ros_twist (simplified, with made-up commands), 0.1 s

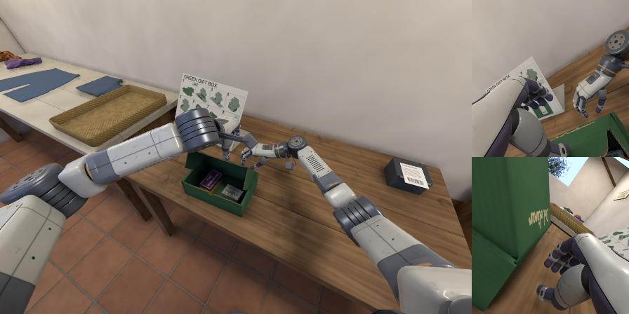R 661 -132 55, 11 47 -88, 34 81 48, 29, tips 15 25 124, 21 69 126, 4 69 126, -12 70 122, -27 72 109. L 559 -50 267, 25 -11 -96, -87 41 -28, 72, tips 15 -2 124, 21 -90 126, 4 -89 125, -13 -90 122, -27 -88 110. Base. Head -7 45. Camera 131 -10 639, 70 -9 -70, -12 -99 0

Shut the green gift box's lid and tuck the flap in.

right_twist: {linear: {x: 0.000, y: 0.000, z: 0.000}, angular: {x: 0.00, y: 0.00, z: 0.00}}
right_gripper: {position: 0.029}
right_thumb: {thumb_x: 0.000, thumb_y: 0.000, thumb_z: 0.000}
right_index: {index_x: 0.000, index_y: 0.000, index_z: 0.000}
right_middle: {middle_x: 0.000, middle_y: 0.000, middle_z: 0.000}
right_ring: {ring_x: 0.000, ring_y: 0.000, ring_z: 0.000}
right_little: {little_x: 0.000, little_y: 0.000, little_z: 0.000}
left_twist: {linear: {x: -0.006, y: 0.005, z: -0.009}, angular: {x: 0.00, y: 0.00, z: 0.00}}
left_gripper: {position: 0.074}
left_thumb: {thumb_x: -0.010, thumb_y: -0.007, thumb_z: 0.005}
left_index: {index_x: 0.000, index_y: 0.000, index_z: 0.000}
left_middle: {middle_x: 0.000, middle_y: 0.000, middle_z: 0.000}
left_ring: {ring_x: 0.000, ring_y: 0.000, ring_z: 0.000}
left_little: {little_x: 0.000, little_y: 0.000, little_z: 0.000}
cmd_vel: {linear: {x: 0.000, y: 0.000}, angular: {z: 0.00}}
head: {pan: 0.00, tilt: 0.00}
